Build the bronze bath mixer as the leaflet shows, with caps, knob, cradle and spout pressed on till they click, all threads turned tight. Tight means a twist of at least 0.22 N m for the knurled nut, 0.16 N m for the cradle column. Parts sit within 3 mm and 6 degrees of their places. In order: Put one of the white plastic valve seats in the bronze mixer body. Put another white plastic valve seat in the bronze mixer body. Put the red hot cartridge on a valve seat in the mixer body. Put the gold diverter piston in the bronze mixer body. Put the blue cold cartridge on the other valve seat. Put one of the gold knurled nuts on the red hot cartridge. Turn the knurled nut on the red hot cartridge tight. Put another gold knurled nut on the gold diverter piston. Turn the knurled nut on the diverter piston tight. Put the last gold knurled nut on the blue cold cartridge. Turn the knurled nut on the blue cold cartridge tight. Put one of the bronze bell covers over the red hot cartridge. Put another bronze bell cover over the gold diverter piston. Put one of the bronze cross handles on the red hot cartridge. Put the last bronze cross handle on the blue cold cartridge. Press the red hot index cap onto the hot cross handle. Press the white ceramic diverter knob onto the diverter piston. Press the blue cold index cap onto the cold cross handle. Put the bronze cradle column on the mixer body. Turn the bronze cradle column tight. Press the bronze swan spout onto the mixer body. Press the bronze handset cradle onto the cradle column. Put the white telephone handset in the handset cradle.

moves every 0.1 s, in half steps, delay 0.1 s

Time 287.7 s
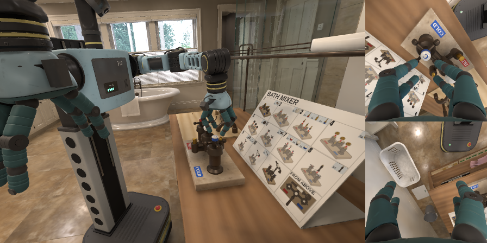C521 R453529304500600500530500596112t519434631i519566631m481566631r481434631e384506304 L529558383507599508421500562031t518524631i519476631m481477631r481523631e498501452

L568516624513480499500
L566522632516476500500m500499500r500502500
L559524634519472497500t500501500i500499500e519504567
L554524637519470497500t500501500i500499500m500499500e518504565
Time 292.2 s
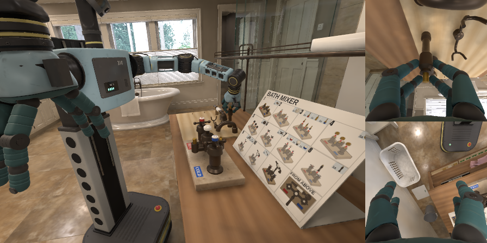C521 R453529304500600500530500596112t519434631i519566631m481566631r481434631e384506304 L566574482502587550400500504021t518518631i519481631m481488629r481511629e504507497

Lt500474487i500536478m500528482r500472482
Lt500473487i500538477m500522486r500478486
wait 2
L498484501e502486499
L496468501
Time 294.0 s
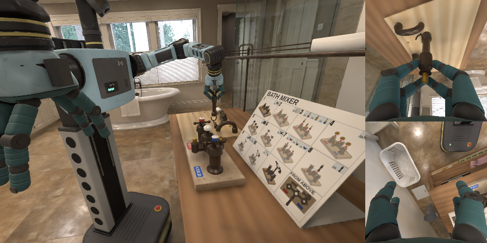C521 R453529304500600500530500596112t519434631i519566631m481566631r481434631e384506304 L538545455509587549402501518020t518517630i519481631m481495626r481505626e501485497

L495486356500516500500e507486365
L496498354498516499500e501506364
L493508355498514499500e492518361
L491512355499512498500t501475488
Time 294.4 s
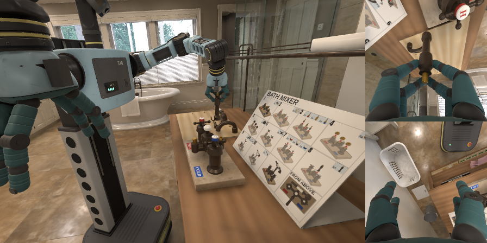C521 R453529304500600500530500596112t519434631i519566631m481566631r481434631e384507304 L538544430513587548404500526019t518517630i519481631m481495626r481505626e502484473

L485516361499510498500
L482518373499508498500
L482514404
L487510434
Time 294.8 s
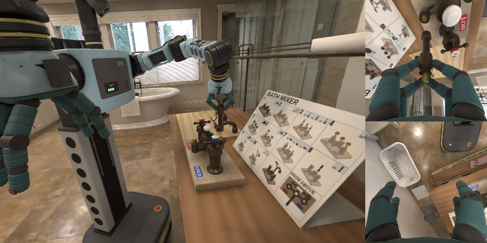C521 R453529304500600500530500596112t519434631i519566631m481566631r481434631e384507304 L536547407516586548405501531020t519517630i519481631m481495626r481505626e496491451

L492506467498502499500
hold
hold
hold
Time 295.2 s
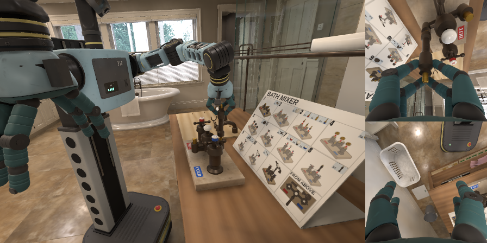C521 R453529304500600500529500596112t519434631i519566631m481566631r481434631e384506304 L535548403516586548405501531020t519517630i519481631m481495626r481505626e494493446

hold
Lt499475488i500539476
hold
hold
hold
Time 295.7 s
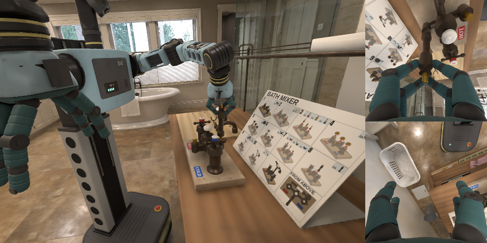C521 R453529304500600500530500596112t519434631i519566631m481566631r481434631e384506304 L535548403517586547405501531020t518517630i519481631m481495626r481505626e494493446

hold
hold
L497496505
hold
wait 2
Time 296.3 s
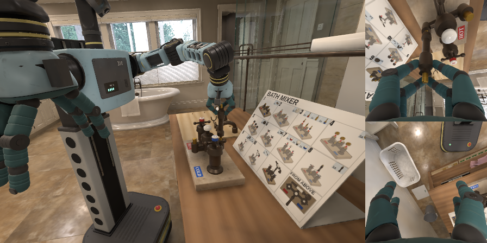C521 R453529304500600500530500596112t519434631i519566631m481566631r481434631e384506304 L535548403517586547405501532020t518517630i519481631m481495626r481505626e494493447

hold
L499504504498500499500
L499510504
L499514504
L497516503
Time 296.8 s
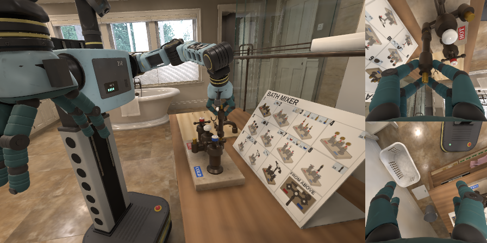C521 R453529304500600500530500596112t519434631i519566631m481566631r481434631e384507304 L535550403517587547405501531020t518517630i519481631m481495626r481505626e494494447

L497516503
L497514503
L497510503
hold
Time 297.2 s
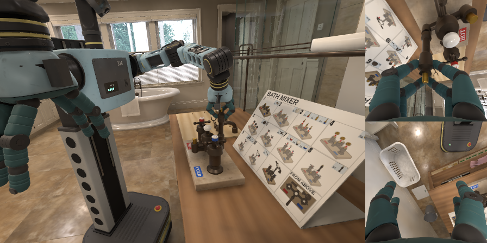C521 R453529304500600500530500596112t519434631i519566631m481566631r481434631e384507304 L535552403517587547405501532019t518517630i519481631m481495626r481505626e495495447

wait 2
Lt500487496i500522491m500511494r500488494
Lt500501500i500501500m500501500r500501500
Lt500502500i500498500m500498500r500502500
Lt500504500i500496500m500496500r500504500
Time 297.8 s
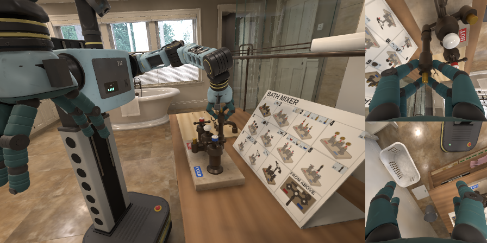C521 R453529304500600500530500596112t519434631i519566631m481566631r481434631e384506304 L535552403517587547405502531023t518519631i519479631m481493626r481507626e495495447

Lt500508500i500493500m500488502r500511502
Lt500509500i500493499m500486503r500514503
Lt500505501i500496500m500486504r500515504
Lt500502500i500499500m500489503r500511503
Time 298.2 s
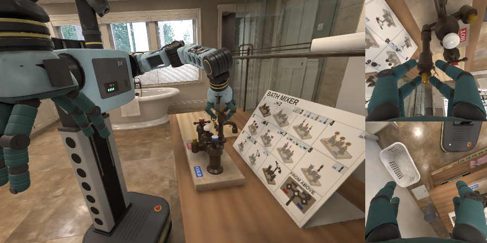C521 R453529304500600500529500596112t519434631i519566631m481566631r481434631e384506304 L535553403517587547405501531038t518527631i519472631m481481629r481519629e495495447

L499492502i500501500r500507502
L499478502r500504501
L497466503497496497500m500497501
L495456503493488494500e497472503
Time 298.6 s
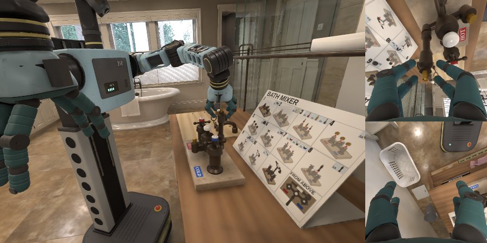C521 R453529304500600500530500596112t519434631i519566631m481566631r481434631e384506304 L535550403517587547405502531037t518527631i519473631m481475631r481525631e494494447

L495460503485472488500r500501500
L495470503476452483500
L493486502468438481500
L489494503466428480500
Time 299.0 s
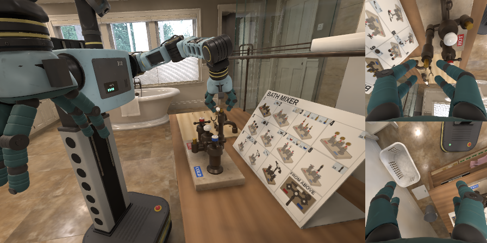C521 R453529304500600500530500596112t519434631i519566631m481566631r481434631e384506304 L534545403515591539401513507037t518527631i519473631m481474631r481526631e496489452

L489498503465424482500
L489498501465422484500e516488542
L489500501466422487500
L489500501468422489500
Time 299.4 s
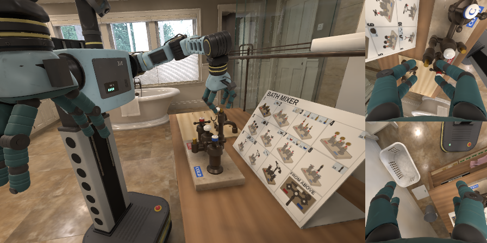C521 R453529304500600500530500596112t519434631i519566631m481566631r481434631e384506304 L532545402509596525411519460037t518527631i519473631m481474631r481526631e499487460

L489502501469422494500
L489504501470420496500
L491506502473420501500
L491510502474422503500e510506540
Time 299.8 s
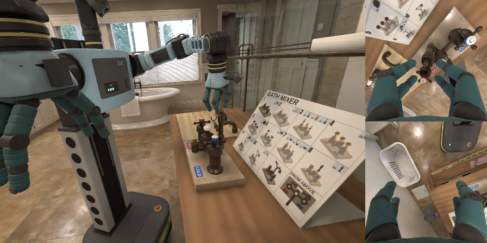C521 R453529304500600500530500596112t519434631i519566631m481566631r481434631e384506304 L531545401504599511440511421037t518527631i519473631m481474631r481526631e502488468

L491518502478434504500e508506533
L493530502485452502500
L495538503491472502500
L498540501
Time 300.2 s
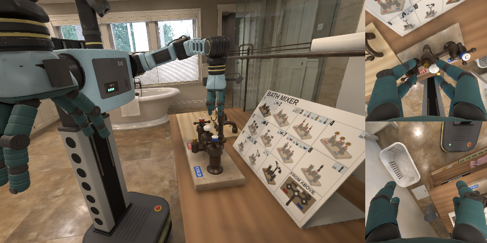C521 R453529304500600500530500596112t519434631i519566631m481566631r481434631e384507304 L530550401500600501469501405037t518527631i519473631m481474631r481526631e503489473

L498532501t500489500i500512500m500512500r500489500
L497518503
L499506504t500489500i500512500m500513500r500488500
Lt500499499i500503498m500504498r500497499
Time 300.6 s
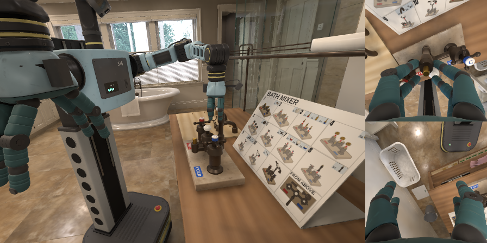C521 R453529304500600500530500596112t519434631i519566631m481566631r481434631e384507304 L529554401500600500470500404023t518519631i519480632m481484631r481517631e503491473

Lt500490495i500517492m500515492r500486493
Lt500480490i500531483m500526484r500474485
Lt500475488i500536479m500530481r500470481
Lt500476489i500534480m500521486r500478486
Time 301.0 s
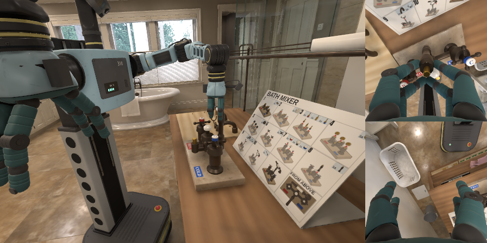C521 R453529304500600500530500596112t519434631i519566631m481566631r481434631e384507304 L530554401500600500470500405020t518519630i519482630m481495625r481506626e503491473

L500498506500526500500t500475488i500536479m500522486r500478486
L505498514500570500500
L508498517498610499500e503506511
L512498518498630499500
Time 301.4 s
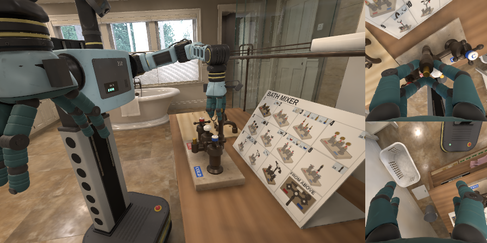C521 R453529304500600500530500596112t519434631i519566631m481566631r481434631e384507304 L530554402500600500441500419020t518518630i519482630m481496626r481506626e504492474

L517498515500636500500
L518498511500638500500
L519498507500640500500e501512496
L520498503500640500500e500510492
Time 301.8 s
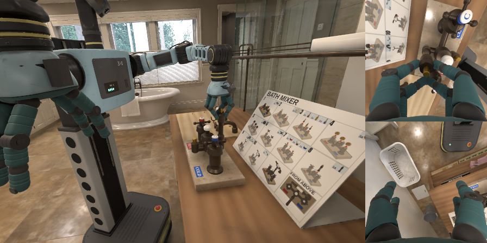C521 R453529304500600500529500596112t519434631i519566631m481566631r481434631e384507304 L534554404500600500401500488020t518518630i519482630m481496626r481506626e504494475

L519498499500640500500e500510485
L518498494500640500500e499512481
L515498492500640500500e497510479
L512498487500640500500e497512472
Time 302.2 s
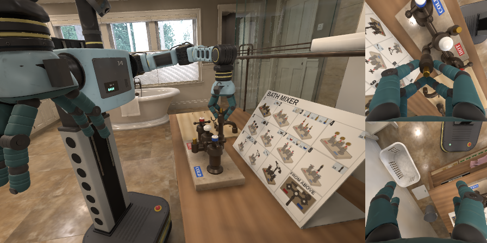C521 R453529304500600500529500596112t519434631i519566631m481566631r481434631e384507304 L537555403500600500424500565020t518518630i519482630m481496626r481506626e504496473

L508498486500640500500e498512470
L505498483500640500500e495510472
L498498483500640500500e495506474
L494498482500640500500e495508474
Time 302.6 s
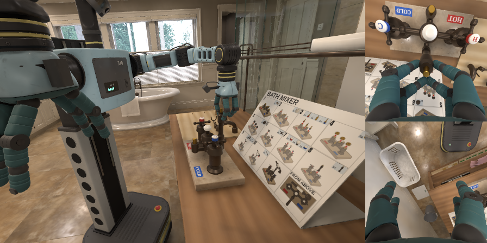C521 R453529304500600500530500596112t519434631i519566631m481566631r481434631e384507304 L539555400500600500498500600020t518518630i519482630m481496626r481506626e504498468

L490498483500640500500e496508476
L487498486500640500500e497508481
L483498487500640500500e496504484
L480498490500638500500e497504489
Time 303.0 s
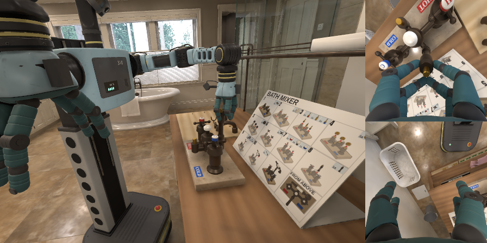C521 R453529304500600500530500596112t519434631i519566631m481566631r481434631e384506304 L537555396500600500573500569020t518518630i519482630m481496626r481506626e503499465

L478498496500638500500e499504496
L477498500500640500500e499500502
L476498504500640500500
L477498508500640500500
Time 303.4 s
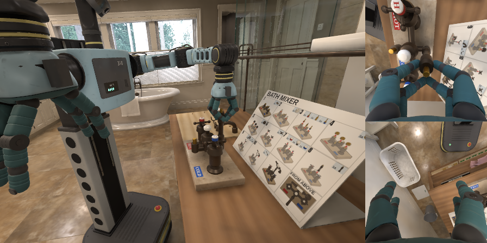C521 R453529304500600500530500596112t519434631i519566631m481566631r481434631e384507304 L534555395500600500600500493020t518518630i519482630m481496626r481506626e503499466

L480498511500614500500
L487498509500570500500
L494498507
hold
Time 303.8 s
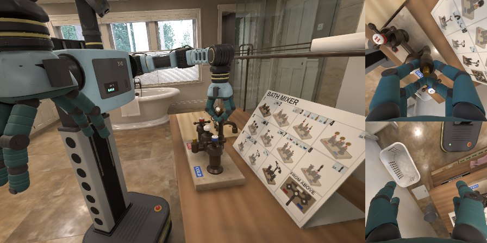C521 R453529304500600500530500596112t519434631i519566631m481566631r481434631e384507304 L531555396500600500583501445020t518518630i519482630m481496626r481506626e503500467

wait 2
Lt500487496i500520492m500511494r500488494
Lt500500501i500499500m500499500r500499500
Lt500502500i500498500m500498500r500502500
Lt500504500i500496500m500496500r500504500
Lt500504499i500496500m500496500r500504500
Lm500497500
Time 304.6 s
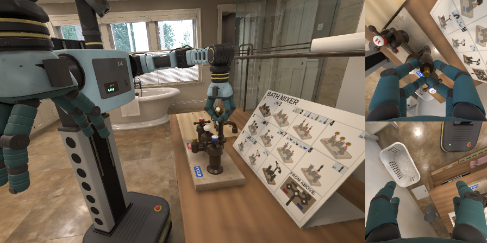C521 R453529304500600500530500596112t519434631i519566631m481566631r481434631e384507304 L531555396500600500583501444026t518522630i519479631m481493626r481509627e504500467

Lt500501500m500491502r500508502
Li500498500m500489503r500510503
L502500501500474500500t501500501m500488504r500511503
L509500498500428500500t501501501m500490503r500509503e496496491
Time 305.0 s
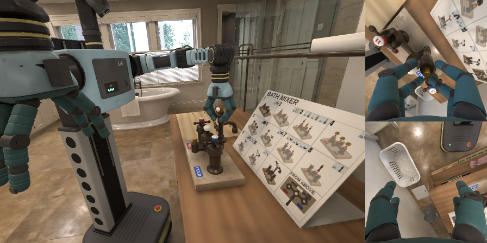C521 R453529304500600500529500596112t519434631i519566631m481566631r481434631e384507304 L531555396500600500583501445031t518524630i519476631m481484628r481517629e503500467

L517500498500386500500r500506502e496496484
L521498499501362498500m500496501r500504501e494492484
L520500503501356498500e495494488
L520498510501354498500
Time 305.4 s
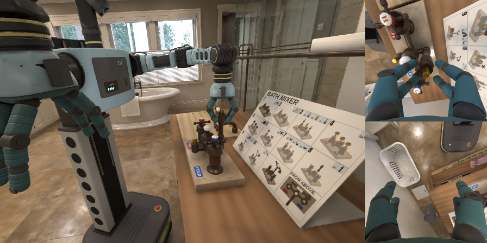C521 R453529304500600500529500596112t519434631i519566631m481566631r481434631e384507304 L534555395500600500600500507033t519525631i519476631m481476631r481524631e503499465

L519498513498354499500
L516498519498354499500m500499500
L511498522500354500500e502496509
L506498522500354500500e503494511
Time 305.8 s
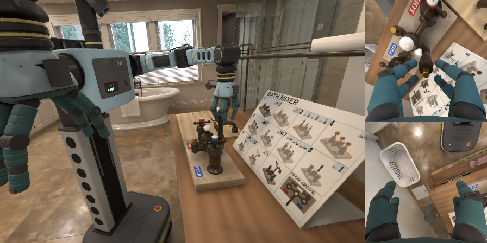C521 R453529304500600500530500596112t519434631i519566631m481566631r481434631e384506304 L538555397500600500559500581033t519525631i519476631m481476631r481525631e503499466

L502498523500356500500e502490517
L498498524500356500500e503492521
L495498526500354500500e502490523
L489498524500354500500
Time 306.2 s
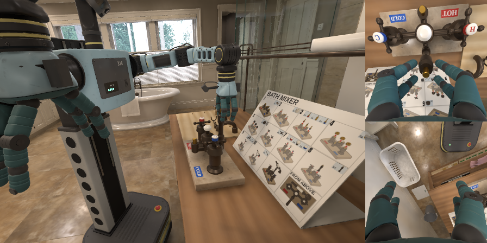C521 R453529304500600500530500596112t519434631i519566631m481566631r481434631e384507304 L538555401500600500476500597033t519525631i519476631m481475631r481525631e504497470

L484500521500354500500
L481500518500354500500
L478500513498354499500e501488519
L477498508498354499500
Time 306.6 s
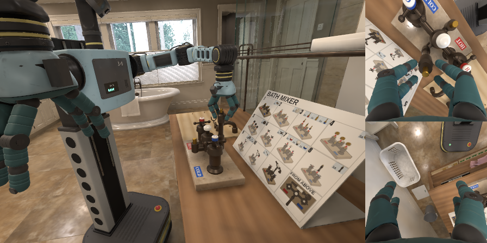C521 R453529304500600500530500596112t519434631i519566631m481566631r481434631e384507304 L536555404500600500410500544033t519525631i519476631m481475631r481525631e504496474

L476498504500354500500
L476498498499354502500e499490498
L477500492500354500500e496486493
L480500489500354500500e495484488
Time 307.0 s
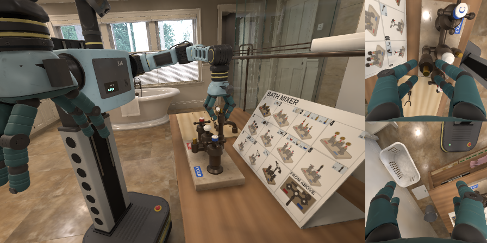C521 R453529304500600500530500596112t519434631i519566631m481566631r481434631e384507304 L532555404500600500409500459033t519525631i519476631m481475631r481525631e504493475

L483500485500354500500
L488498484500354500500
L492498485500380500500
L494498492500426500500
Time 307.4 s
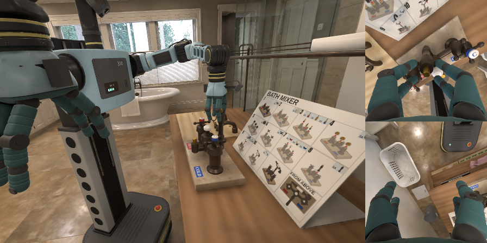C521 R453529304500600500530500596112t519434631i519566631m481566631r481434631e384507304 L530555401500600500472500404033t519525631i519476631m481475631r481525631e503491472

Lt500488500i500511500m500511500r500489500
hold
Lt500489500i500511500m500511500r500489500
Lt500496498i500506498m500504498r500495498
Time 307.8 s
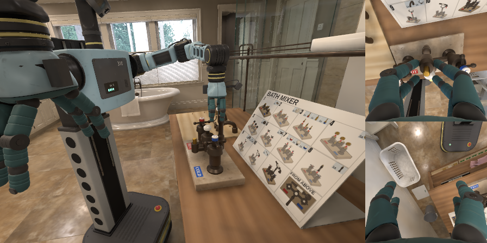C521 R453529304500600500530500596112t519434631i519566631m481566631r481434631e384507304 L529555400500600500494500400022t519519632i519481632m481483631r481517631e503491472

Lt500486493i500521490m500516492r500484492
Lt500477487i500534480m500527483r500473483
L500500506498526499500t500475486i500535478m500528482r500473482
L503498513498572499500t500472486i500537478m500523485r500477485e502500507
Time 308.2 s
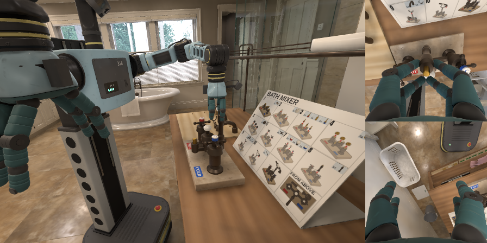C521 R453529304500600500530500596112t519434631i519566631m481566631r481434631e384507304 L529555400500600501493500400020t519519631i519482631m481494626r481505626e503492472

L507498520498614499500m500522486
L511498522500636500500t500473487r500478486
L513498520500642500500i500537478
L518498517500644500500e502510507
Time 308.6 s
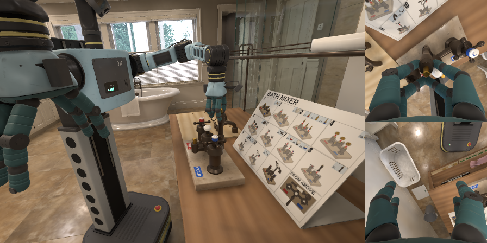C521 R453529304500600500529500596112t519434631i519566631m481566631r481434631e384506304 L530555403500600500434500424020t519518630i519482631m481495626r481505626e504493475

L520498511500644500500e501512502
L521498508498644499500e501508496
L520498501498644499500e501510490
L519498497500644500500
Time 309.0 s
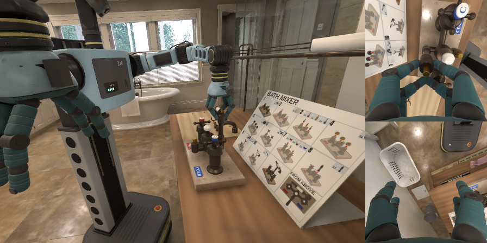C521 R453529304500600500530500596112t519434631i519566631m481566631r481434631e384507304 L534555404500600500400500500020t519518630i519482631m481495626r481505626e504495475

L519498493500644500500
L515498490500644500500
L512498485500644500500e498512470
L507498483500644500500e496506470
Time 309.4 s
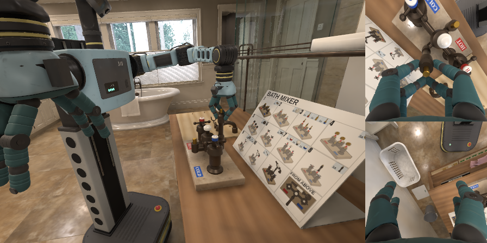C521 R453529304500600500530500596112t519434631i519566631m481566631r481434631e384507304 L538555403500600500435500576020t519518630i519482631m481495626r481505626e504497472

L503498482500644500500e496506470
L497498481500644500500e496508470
L493498481500644500500e495508474
L488498482500644500500e494506476
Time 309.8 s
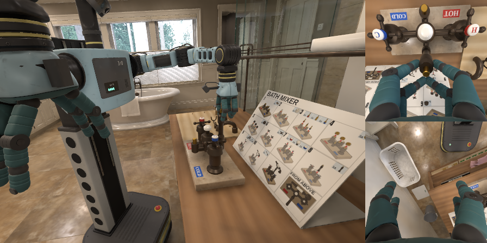C521 R453529304500600500530500596112t519434631i519566631m481566631r481434631e384506304 L539555399500600500515500599020t519518630i519482631m481495626r481505626e503498467

L483498485500646500500e494504482
L480498489500646500500e497506487
L477498494500644500500e500506494
L476498498500644500500e500506500
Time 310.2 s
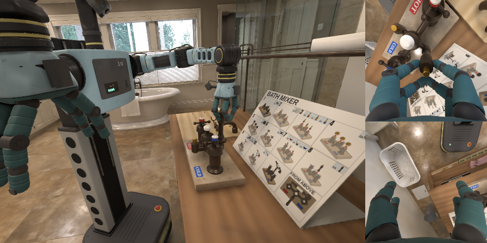C521 R453529304500600500530500596112t519434631i519566631m481566631r481434631e384506304 L537555395500600500585500552020t519518630i519482631m481495626r481505626e503499465

L474498503501644498500e501500504
L475498508501644498500e502500507
L476498512501644498500e503500511
L479498517500644500500e506506518
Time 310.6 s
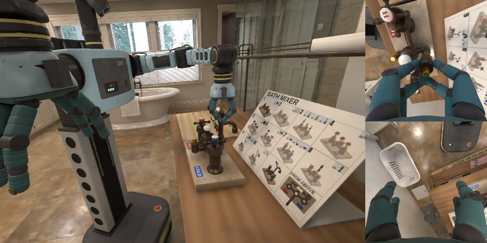C521 R453529304500600500530500596112t519434631i519566631m481566631r481434631e384507304 L533555395500600500595500470020t519518630i519482631m481495626r481505626e503499467

L483498516500618500500t499474488i500538477e504506518
L490498514500572500500e502500507
Le500496500
hold
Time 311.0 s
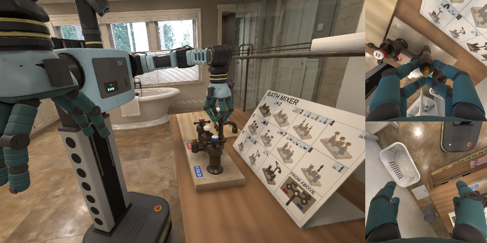C521 R453529304500600500530500596112t519434631i519566631m481566631r481434631e384507304 L530555397500600500559500419020t518518630i519482631m481495626r481505626e504499469

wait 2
Lt500486495i500521491m500512494r500488494
Lt500499500i500499500m500501500r500501500
Lt500502500i500498500m500498500r500502500
L499498504t500504500i500496500m500496500r500504500
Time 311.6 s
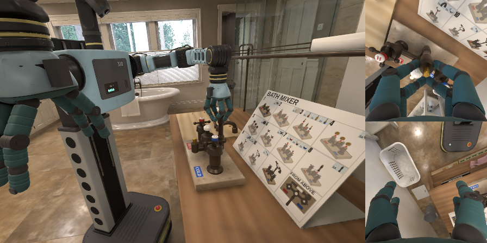C521 R453529304500600500530500596112t519434631i519566631m481566631r481434631e384507304 L530555397500600500558500419022t518520631i519481631m481494627r481506627e504499469

Lt500506500i500494500m500490502r500510502
Lt501506500i500494500m500487503r500513503
Lt501503500i500496500m500487503r500513503
Lt501500500m500490503r500510503
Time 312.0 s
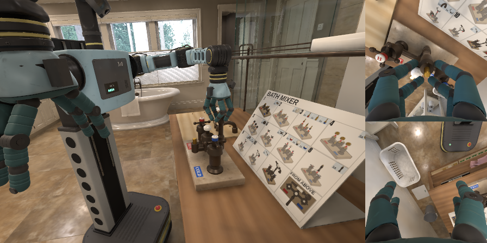C521 R453529304500600500530500596112t519434631i519566631m481566631r481434631e384507304 L530555397500600500558500419034t518526631i519476631m481484628r481516629e504499469

L502498499500476500500m500493502r500507502
L507498496500430500500t500499500
L513500491500388500500
L515500492500364500500
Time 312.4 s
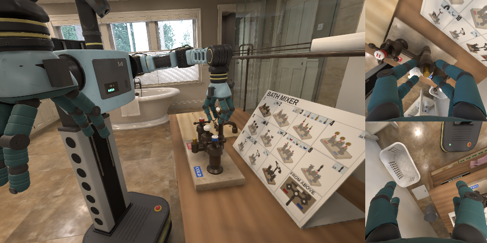C521 R453529304500600500530500596112t519434631i519566631m481566631r481434631e384507304 L531555396500600500575500434034t519525631i519475631m481476631r481524631e503499468

L518500494500358500500r500501500e495498480
L520498501500356500500e496494484
L521498506501358498500e497496489
L520498511501358498500e499500496
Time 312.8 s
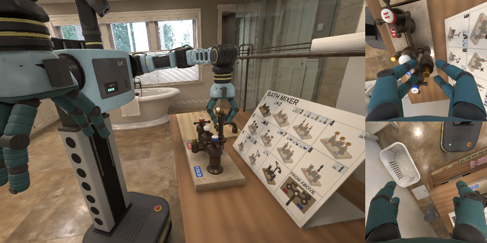C521 R453529304500600500529500596112t519434631i519566631m481566631r481434631e384506304 L534555395499600500599501513034t519525631i519475631m481476631r481525631e503499465

L517498515500358500500e500498500
L514498518498356499500e502496507
L511498522498356499500e503492511
L506498522500356500500
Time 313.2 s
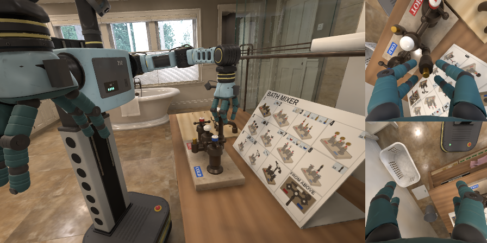C521 R453529304500600500530500596112t519434631i519566631m481566631r481434631e384507304 L538555397500600500555500583034t519525631i519475631m481476631r481525631e503498467

L502500523500358500500
L498500524500358500500
L493500525500356500500e505494520
L489498524500356500500e502486523
